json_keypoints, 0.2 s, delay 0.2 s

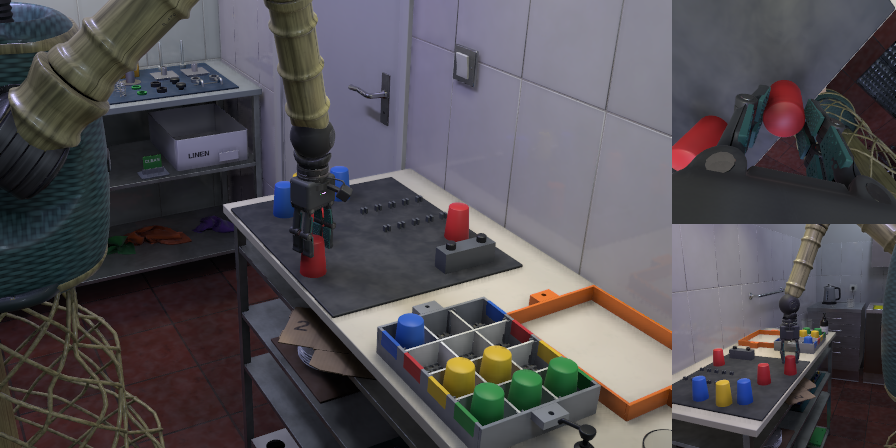R 588 -64 77, 0 0 -100, -85 -53 0, 44. Base. Camera 227 -1512 841, 25 87 -44, 96 -27 1
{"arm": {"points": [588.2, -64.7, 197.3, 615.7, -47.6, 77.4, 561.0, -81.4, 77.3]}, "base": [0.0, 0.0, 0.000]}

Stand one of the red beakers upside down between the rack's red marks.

{"arm": {"points": [590.2, -71.9, 236.8, 616.9, -55.4, 116.8, 563.9, -88.1, 116.7]}, "base": [0.2, 0.0, 0.000]}
